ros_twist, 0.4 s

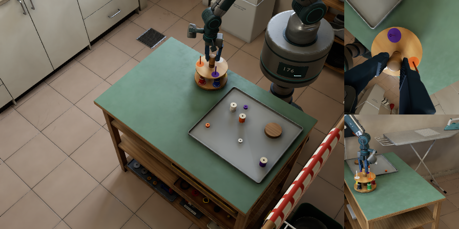R 273 -423 979, 0 0 -100, 13 -99 0, 31. Base. Camera 1568 -210 2331, -55 -18 -81, -26 96 -4

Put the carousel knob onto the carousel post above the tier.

twist: {linear: {x: -0.028, y: 0.008, z: 0.000}, angular: {x: -0.01, y: 0.01, z: -1.88}}
gripper: {position: 0.022}
cmd_vel: {linear: {x: 0.000, y: 0.000}, angular: {z: 0.000}}
